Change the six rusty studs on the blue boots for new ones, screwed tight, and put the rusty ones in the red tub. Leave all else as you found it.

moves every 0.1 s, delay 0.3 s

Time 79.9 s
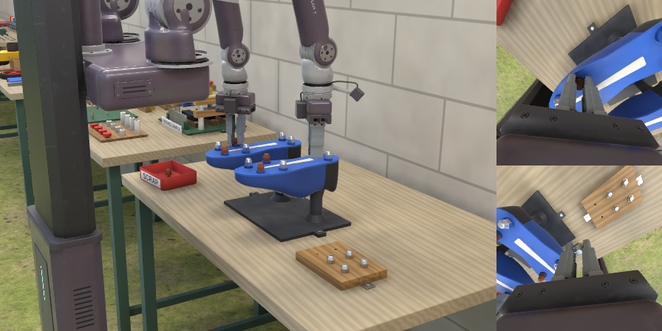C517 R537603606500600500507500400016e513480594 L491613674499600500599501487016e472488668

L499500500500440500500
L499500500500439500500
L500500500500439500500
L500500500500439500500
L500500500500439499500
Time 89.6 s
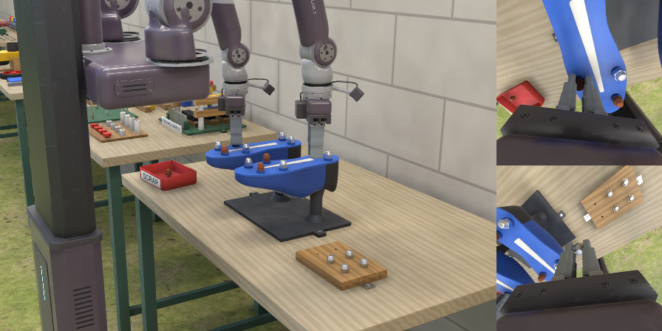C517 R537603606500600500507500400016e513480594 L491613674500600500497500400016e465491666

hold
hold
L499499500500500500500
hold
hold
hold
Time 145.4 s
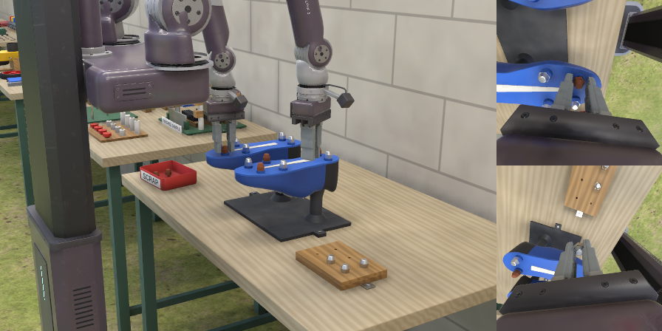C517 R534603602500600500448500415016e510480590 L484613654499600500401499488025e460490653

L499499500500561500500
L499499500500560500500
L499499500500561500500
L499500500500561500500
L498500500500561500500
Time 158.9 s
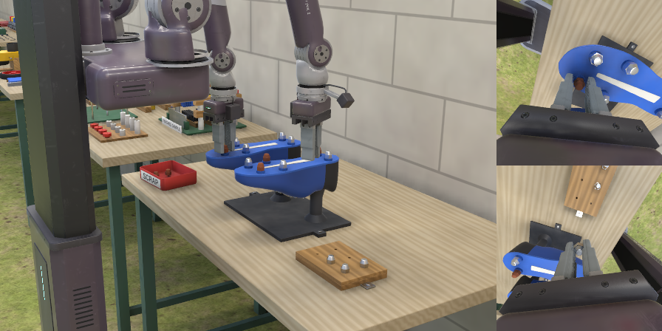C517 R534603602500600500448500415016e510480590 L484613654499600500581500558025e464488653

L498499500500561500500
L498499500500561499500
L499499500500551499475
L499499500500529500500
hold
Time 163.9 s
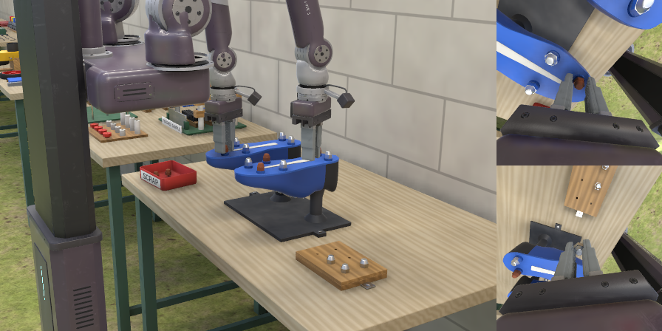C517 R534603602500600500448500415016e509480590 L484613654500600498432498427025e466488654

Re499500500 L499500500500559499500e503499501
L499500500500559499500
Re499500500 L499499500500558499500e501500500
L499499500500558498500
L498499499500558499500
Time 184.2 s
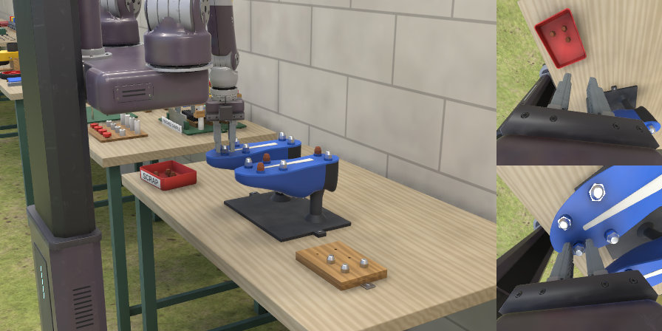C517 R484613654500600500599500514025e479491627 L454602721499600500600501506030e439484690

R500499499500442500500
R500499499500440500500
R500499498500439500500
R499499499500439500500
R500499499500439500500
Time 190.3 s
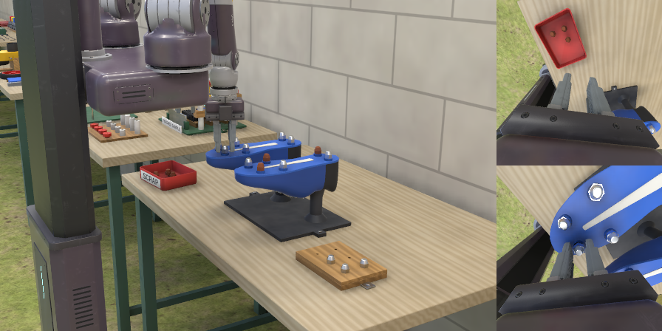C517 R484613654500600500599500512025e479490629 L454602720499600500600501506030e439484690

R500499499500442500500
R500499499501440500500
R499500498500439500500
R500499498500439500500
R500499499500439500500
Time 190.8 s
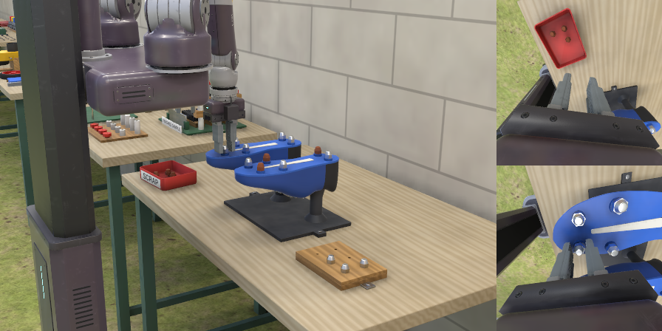C517 R484613654500600500579500562025e479490629 L454602720499600500600501506030e439484690

R500499499500439500500
R499500498500439500500
R499499498500440500500
R500499499500439500500
R500499499500439500500
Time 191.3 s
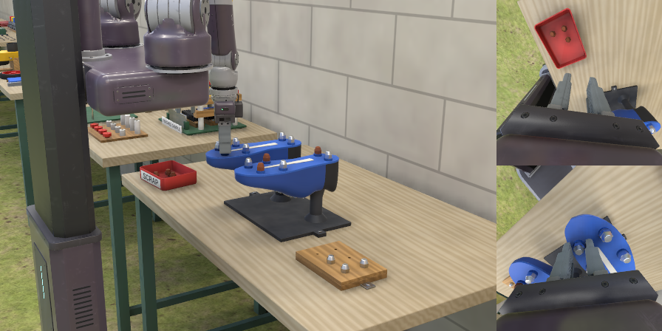C517 R484613654500600500481500598025e479490629 L454602720499600500600501506030e439484690

R500500499500440500500
R499499499500440500500
R500499499500439500500
R500499498500439500500
R500500498500439500500
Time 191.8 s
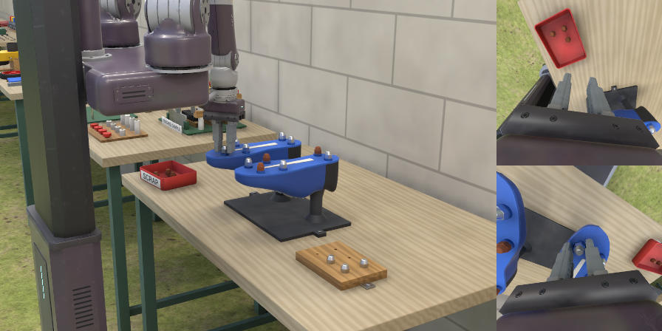C517 R484613654500600500404500529025e479490629 L454602720499600500600501506030e439484690

R499500498500439500500
R499499499500440500500
R500499499501440500500
R500499499501439500500
R500499498500439500500
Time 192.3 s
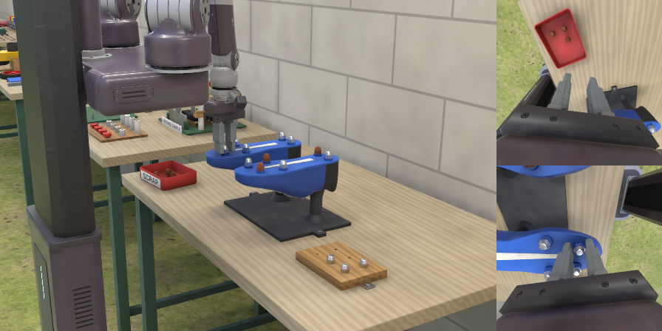C517 R484613654500600500430500428025e479490630 L454602720499600500600501506030e439484690

R499499498500439500500
R499500499500443500475
R500500499501463500500
R500499499501486500500
hold
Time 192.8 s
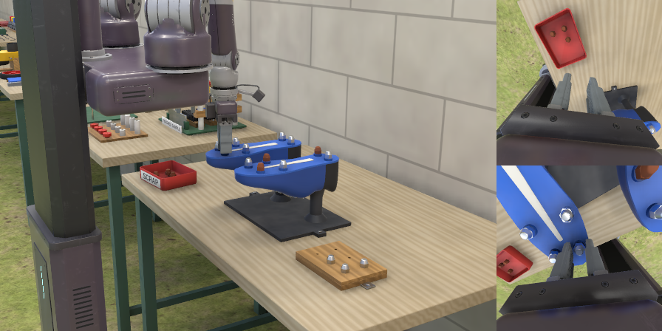C517 R484613654500600500531500405025e479490630 L454602720499600500600501506030e439484690

R500499499500504500500
R500499499500524500500
R500499499500547500500
R500499499500559500500
R500499499500561500500
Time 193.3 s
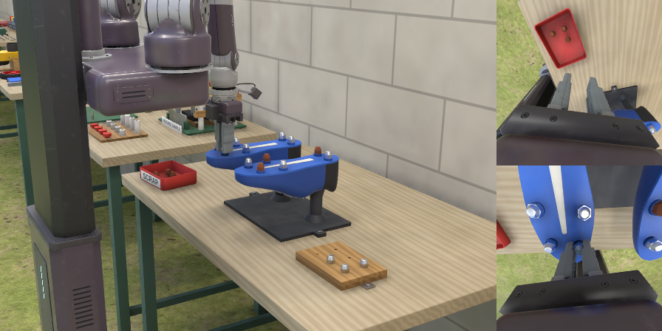C517 R484613653500600500556500417016e479490630 L454602720499600500600501506030e439484690

R500499499500560500500
R500499499500560500500
R500499499500561500500
R500499499500561500500
R500499498500561500500
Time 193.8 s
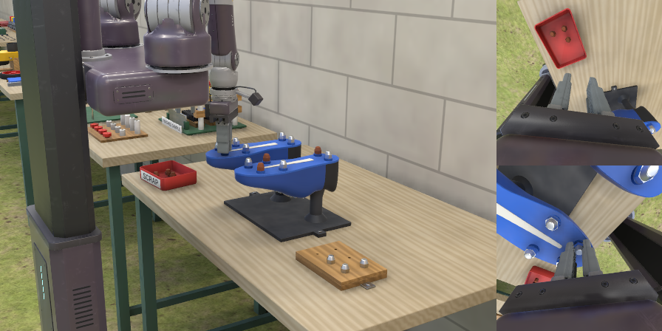C517 R484613654500600500467500406016e479490630 L454602720499600500600501506030e439484690

R500499498500561500500
R500499498499561500500
R500499498499561500500
R500499498500561500500
R499499498500561500500
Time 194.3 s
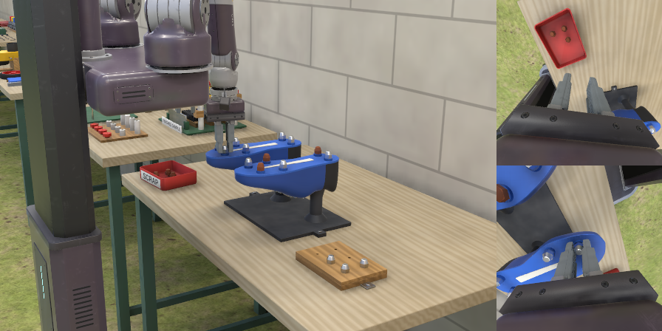C517 R484613654500600501401500486016e479490630 L454602721499600500600501506030e439484690

R499499498500561500500
R499499498500561500500
R499499499500561500500
R499499499500560500500
R499499499500560500500
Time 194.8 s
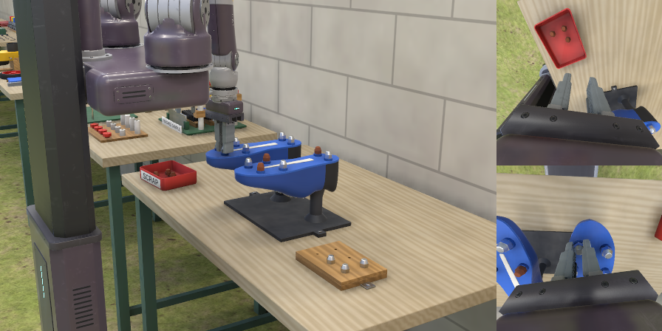C517 R484613654500600500442500581016e479490631 L454602720499600500600501506030e439484690

R499499499500561500500
R499499499500561500500
R499499499500561500500
R499498499500561500500
R499498499500557500500
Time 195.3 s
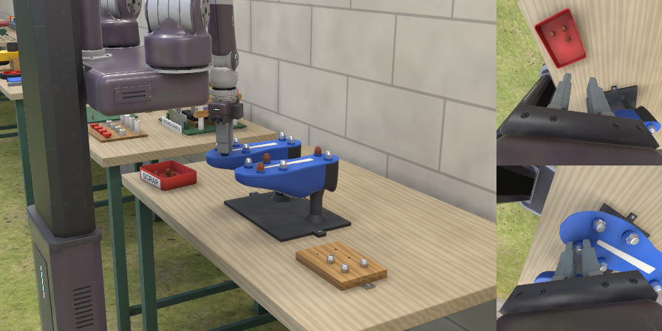C517 R484614653500600500545500589016e479490631 L454602720499600500600501506030e439484690

R499498499500537500500
hold
hold
R500498499500500500500
hold
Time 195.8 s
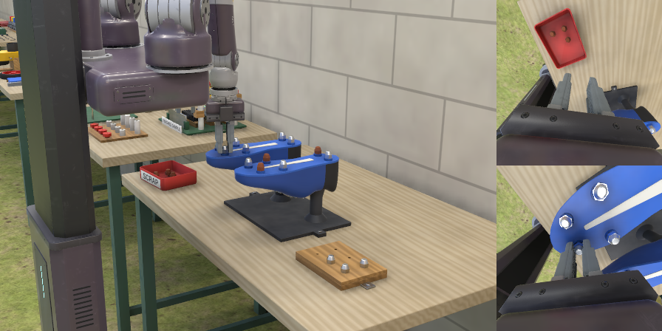C517 R484614653500600500599500514016e479490631 L454602721499600500600501506030e439484690

hold
R500498499500500500510
R500498499500500500509
hold
R499500498
R499500499500496500500
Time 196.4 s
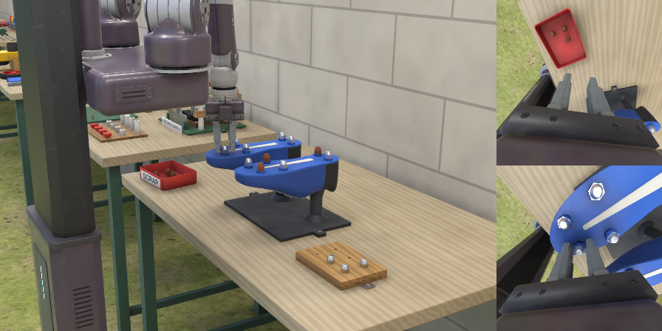C517 R484613654500600500599500512025e480489631 L454602720499600500600501506030e439484690

R499500499500476500500
R500499499500454500500
R500499498501442500500
R500499498501439500500
R499499498500439500500
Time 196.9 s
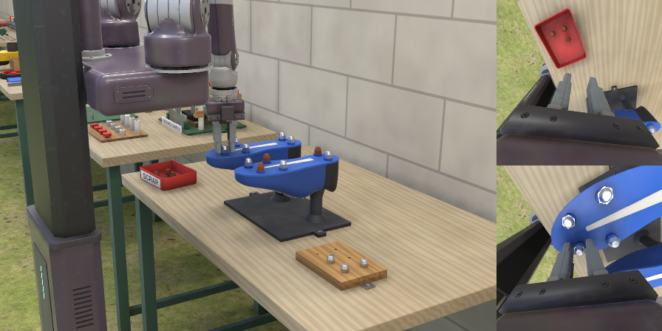C517 R484613654500600500594500534025e479490631 L454602720499600500600501506030e439484690

R499499499500439500500
R500500499500439500500
R500500499500440500500
R500499499500440500500
R499499499500439500500
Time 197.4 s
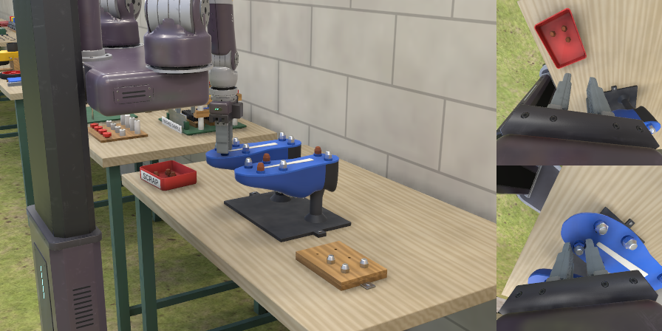C517 R484613654500600500513500599025e479489631 L454602720499600500600501506030e439484690

R500499498500439500500
R500499498500439500500
R500499498500439500500
R499499499500439500500
R499499499500439500500
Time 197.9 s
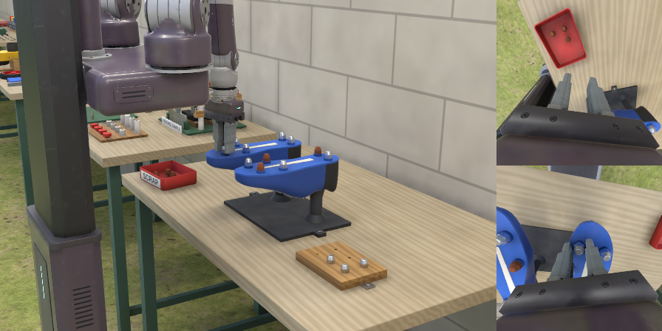C517 R484613654500600500419500558025e480489631 L454602720499600500600501506030e439484690

R500499499500439500500
R500500499501439500500
R500500499501439500500
R500499498500439500500
R500499498500440500500
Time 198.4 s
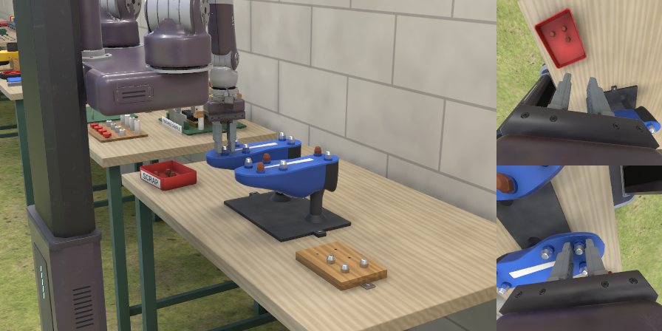C517 R484613654500600500411500455025e480489631 L454602720499600500600501506030e439484690

R499499499500439500500
R499499499501439500500
R500499499501440500500
R500499498501444500475
R500500498500463500500
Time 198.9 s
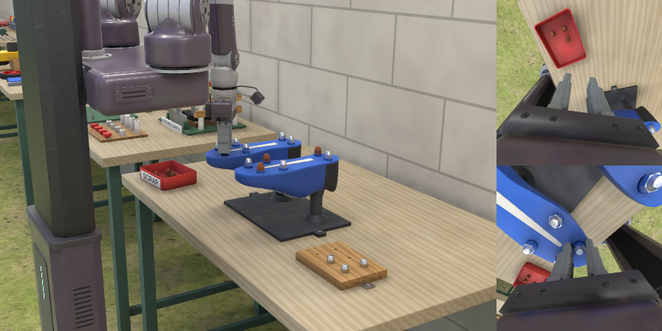C517 R484613654500600500500500400025e480490631 L454602720499600500600501506030e439484690

hold
hold
R499500499500504500500
R499500499500525500500
R500500499500548499500
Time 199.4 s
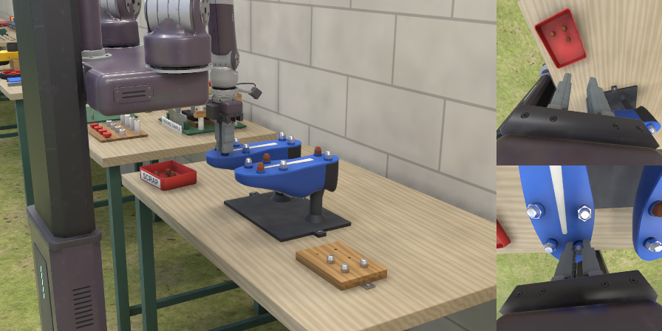C517 R484613654500600500560500420016e480490631 L454602720499600500600501506030e439484690

R500500499500560499500
R499500499500562500500
R499499499500562500500
R499499499500562500500
R499499499500562500500
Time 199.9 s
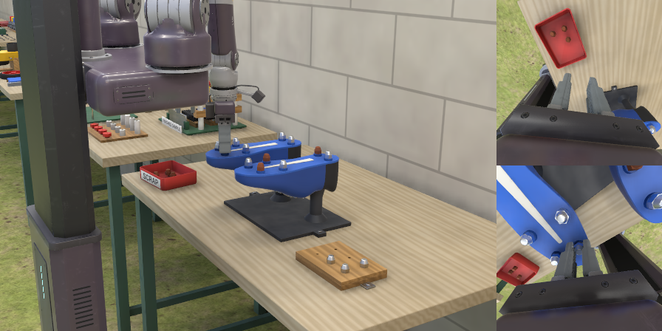C517 R484613654500600500498500400016e480489631 L454602720499600500600501506030e439484690

R499499499500562500500
R500499499500562500500
R500499499500562500500
R500499499500562500500
R500499499500562500500
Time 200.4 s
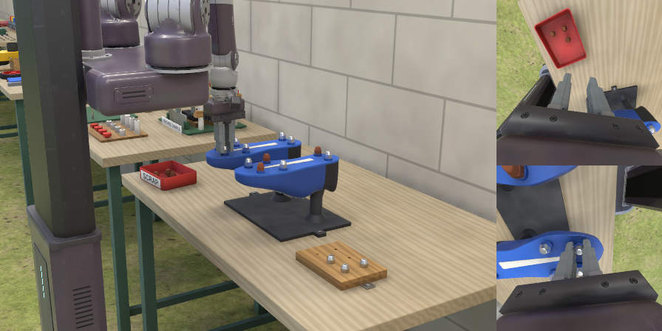C517 R484613654500600500409500458016e480489631 L454602720499600500600501506030e439484690

R500499499500563500500
R500499499500562500500
R500499499500562500500
R500499499500559500500
R500499499500546500500
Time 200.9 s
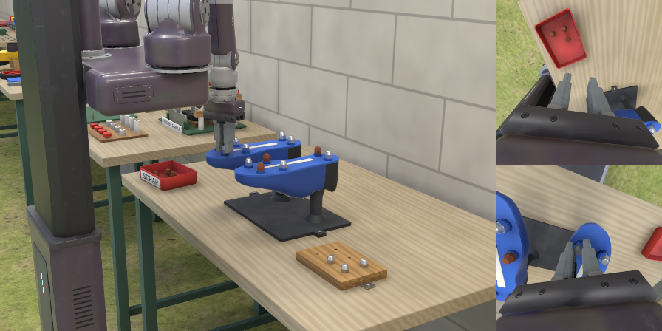C517 R484613654500600500422500563016e480489631 L454602720499600500600501506030e439484690

R500499499500532500500
R500499499500524500500
R500499499500522500500
R500499499500521500500
R500499499500521500500
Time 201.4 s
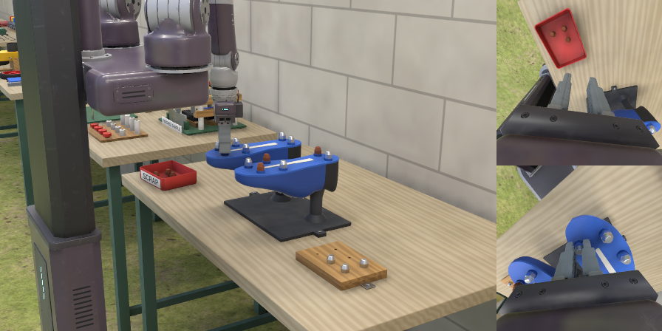C517 R484613654500600500494500600016e480489631 L454602720499600500600501506030e439484690

R500499499500517500500
R500499499500494500500
hold
hold
hold
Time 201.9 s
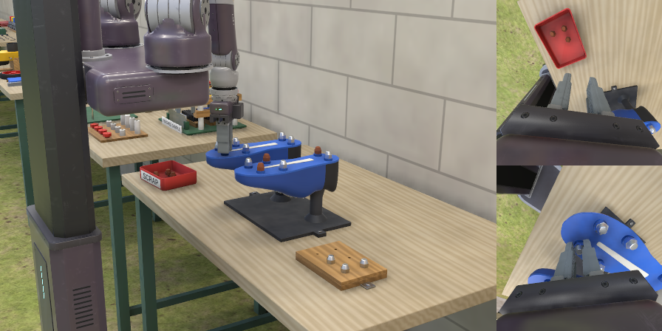C517 R484613654500600500524500597017e480489631 L454602720499600500600501506030e439484690

hold
R499499499500500500511
hold
hold
hold
R500496498 L503499496499503499500
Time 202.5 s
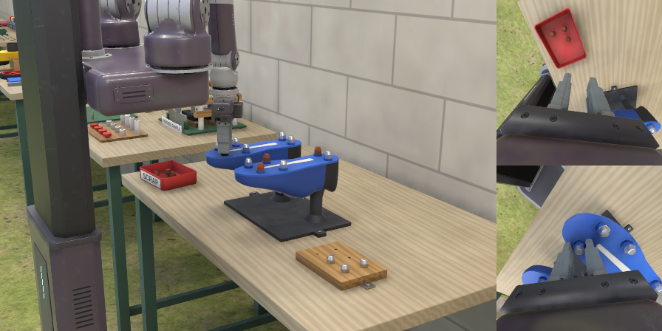C517 R484613654500600499513501599027e480489632 L454602720499600500600501506030e439484690

R500487498501500500500 L510499490498509498500
R505478492501501500500 L521499481498514498500
R515473478501503500500 L534499471499516499500
R526476463500505500503 L544499464500517499500
R534485453500506500500 L549499459500516499500
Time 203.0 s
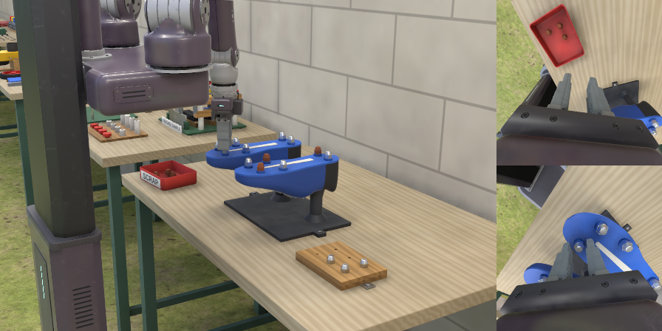C517 R484610654500600500514500599027e480487631 L457602718501600498600499498030e440484690

R538494448500506500500 L551499458499516499500
R539500446499506500500 L552499458499516499500
R539503446499506499500 L552499458499517498500
R539505446499506499500 L552499458500517498500
R538507445499506500500 L552499458500516498500
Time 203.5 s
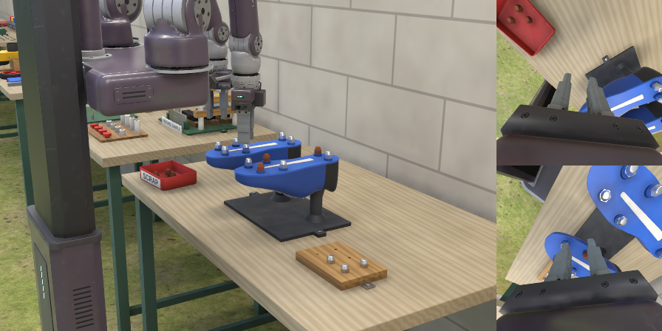C517 R500602633499600501522499597030e490477618 L480602700500600497595499469030e452484681

R539509445499506500500 L552499457499516499500
R539513446500505499500 L551499457499516499500
R537518447500505499500 L551499458499516498500
R536523449500506500500 L552499458499517498500
R535529451500506500500 L552499459499517499500
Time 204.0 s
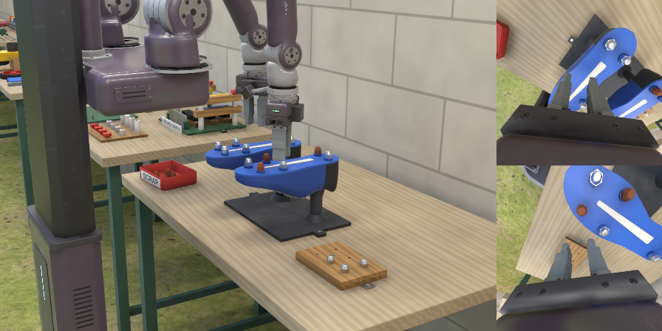C517 R520605606499600500533500595030e508478601 L507602678500600497582498443030e467487669

R531537455500506499500 L549499461500516499500
R527545461500506499500 L545500464500516498500
R520550470499506499500 L537499470500515499500
R512551479499506499500 L525499480501513500500
R506544488499505499500 L514499489502509501500
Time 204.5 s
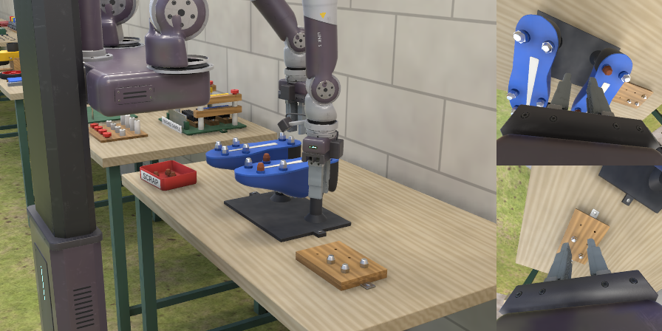C517 R538620582499600501542500591030e524491581 L533602658500600498562498421030e481496657

R502532495500505498500
R499519499 L500499500
R497508500500502499500 L498499501500500499500
hold
hold
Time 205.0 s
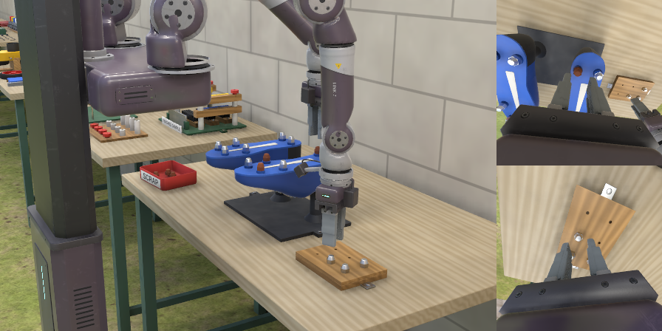C517 R543642574499600501550500586030e532514573 L543602650499600500548500412030e488503651

hold
L499499500
hold
R498498502 L498499502
hold
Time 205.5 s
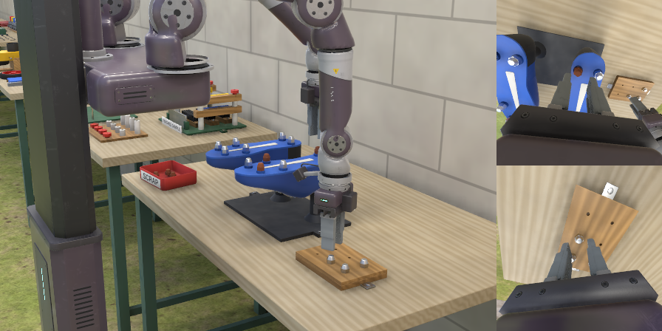C517 R543643574500600501551500586030e531516573 L543602650499600500548500412030e488503651

hold
hold
R499506500 L498505501
R498512499e499514500 L498512501e501504501
R498515499 L499516502
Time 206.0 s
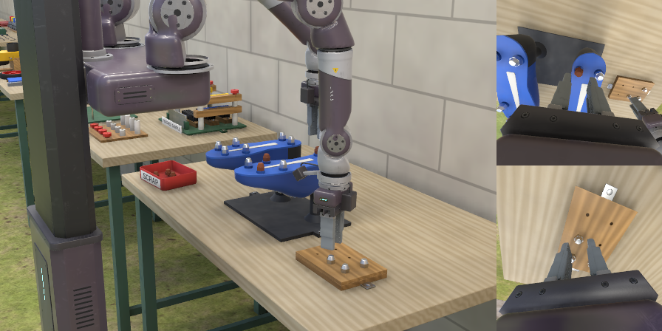C517 R543643575500600501551500586030e531516573 L543602650499600500548500412030e488503651

R499515500 L499517501
R499513500 L499514501
R499510500 L499511500
R499506500e492509501 L499507501
R499503500e491507501 L497504500e501504500
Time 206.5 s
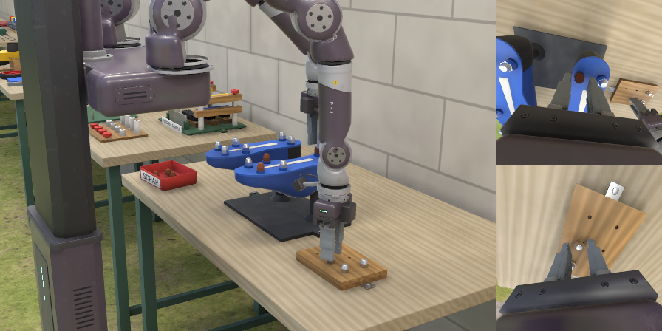C517 R543650574500600501551500586030e531522573 L543610651499600500548500412030e489507652

L498501500
R499499501 L499499500
hold
R499500500499499500482 L499499501500500500470
hold
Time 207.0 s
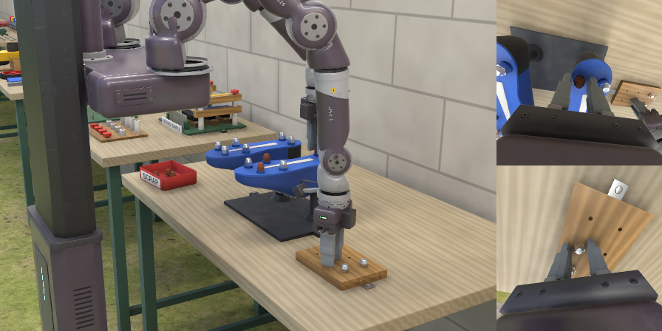C517 R543652574500600501551500586030e529526573 L543613651499600500548500412030e490510651

hold
hold
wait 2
R499494501 L498499500500476500500
R499489501 L498499500500451500500
R499482500 L498499500500438500500e498504500
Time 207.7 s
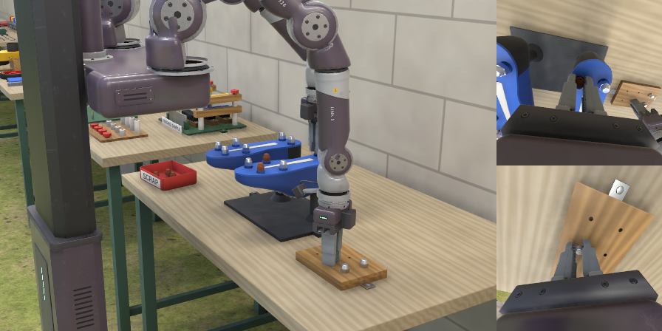C517 R543653574500600500551500586016e529526573 L543613651499600500548500412016e490510652

R498476500 L498499501500437500500
R498471500 L498499501500437500500
R498469501 L498499501499438500500
R498468501 L498499500499438500500
R499468501 L498499500499437500500
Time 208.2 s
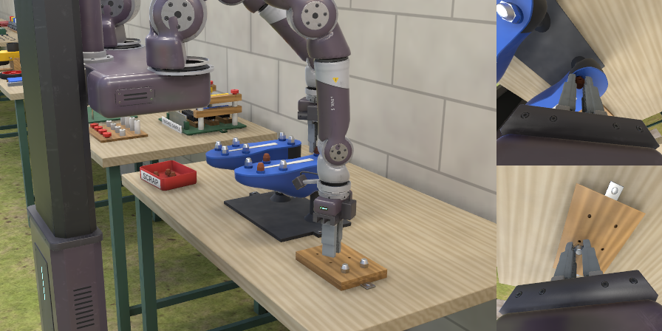C517 R543646574500600500551500586016e529520573 L543613651500600500596500472016e489510651

R499468501 L498499500500437501500e500503500
R498467502 L498499500499437501500
R498467502 L498499500499438500500
R498468502 L498499500499438500500
R499468503 L498499500499437500500
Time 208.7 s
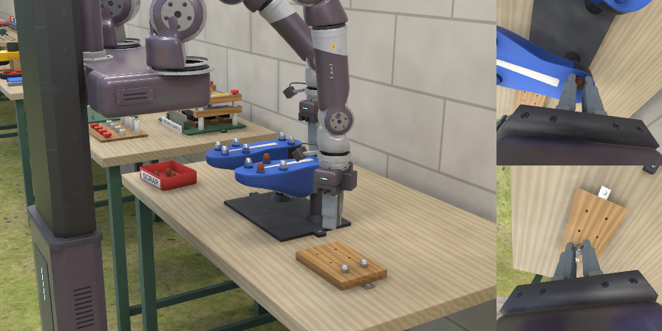C517 R543630575500600500551500586016e526504573 L543613651500600500567500574016e490510651

R499468504 L498499500499437500500
R499468505 L498499500499438500500e498504501
R498469506 L498499500499438500500
R498475508 L498499500499437500500
R499482510 L498499500499437500500
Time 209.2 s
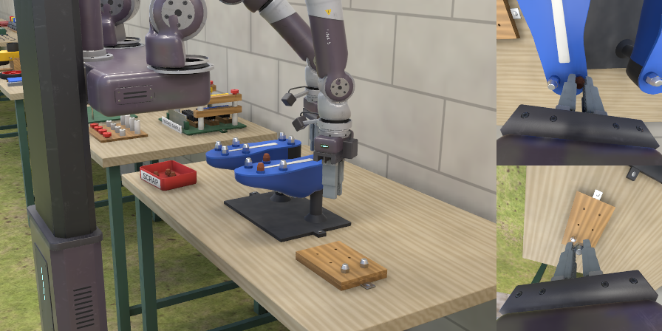C517 R543614576500600500550500586016e521489574 L543613651500600500462500593016e490510651

R499490508 L498499500499437500500
R498496503501500500500 L498499500499438500500
L498499500499438500500
L498499500499437500500
L498499500500437500500
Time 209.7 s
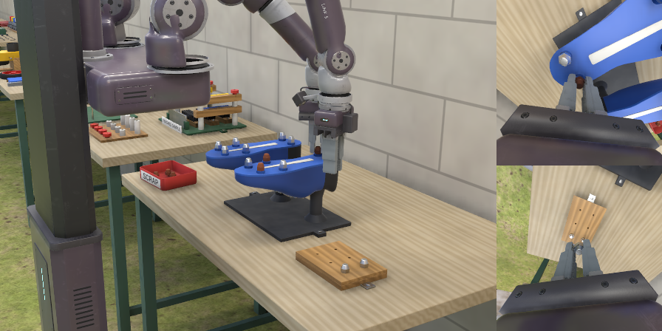C517 R543603580500600499551501586016e516480576 L543613651500600500400499506016e489510651

R499499501 L498499500500441500500
L498500500499462500500
hold
hold
L498500500500500500500
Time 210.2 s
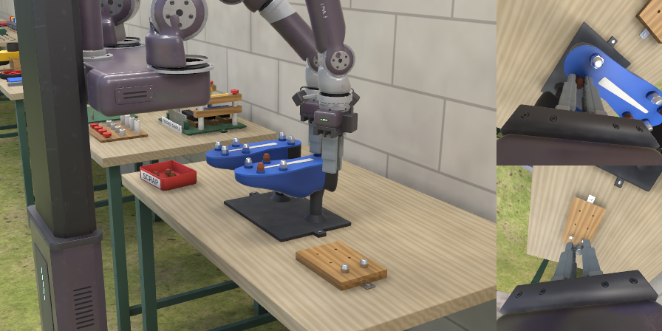C517 R543603580500600500551500586016e516480576 L543612651500600500450500414016e490510651

hold
hold
R499499500502486500500 L498500500500501500510
R499499500504471500500 L498500500500505500509
R498499500504464499500e501501496 L499498500500525500500e498504501
R498499501502464498500 L500498501500546500500
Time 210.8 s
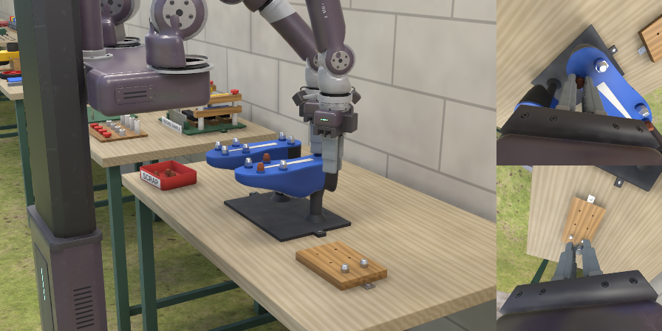C517 R543603580500600501549500587016e516480576 L543613651500600500461500408021e490510651

R498499501500464498500 L499499501500558500500
R499498501500464498500 L499499501500561499500
R498499500500464499500 L499499500500560499500
R499499500500464498500 L499499500500560500500
R499499500500464498500 L498499500500561500500
